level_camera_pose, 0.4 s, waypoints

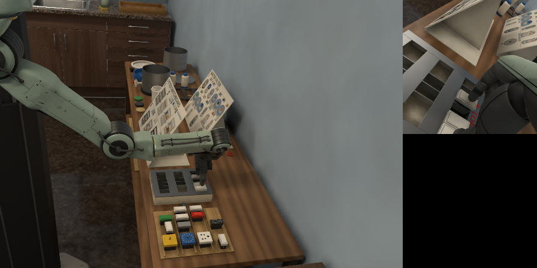R 95 847 1149, 2 100 -7, -20 7 98, 33, tips 19 21 149, 19 93 150, 8 53 89, -13 48 79. Base. Camera 927, 6 49 87, 99 -12 0
R524712537502600493480507598033t500500500i500500500m500500500r500500500 B500500500

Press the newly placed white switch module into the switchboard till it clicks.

R524716537501600493480507598033 B501500500
